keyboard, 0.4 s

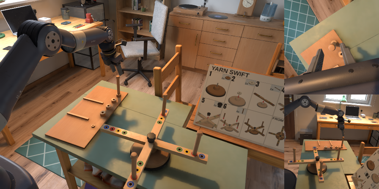R -121 507 941, 20 95 23, 76 0 -65, 42. Base. Camera 682, 1 57 82, 100 -2 0

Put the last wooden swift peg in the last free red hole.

> a1 f1 w1
